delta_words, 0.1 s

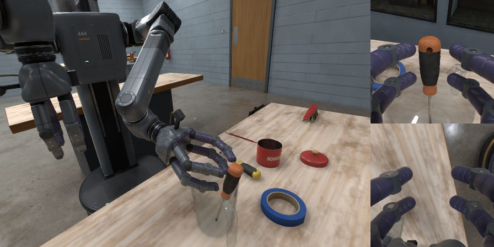R -285 188 379, 0 100 0, -50 0 86, 48, tips 22 -33 176, 22 33 176, -22 33 176, -22 -34 176. L 59 275 350, 78 29 -56, -58 0 -81, 41, tips 22 30 175, 22 -30 176, -22 -31 176, -22 31 175. Camera 454, -3 40 92, 100 8 0

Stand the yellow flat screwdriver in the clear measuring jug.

R right 0 close 1i500500501m500500501r500500501 L left 2 away 1 open 2t500501500i500499500m500499500r500500500
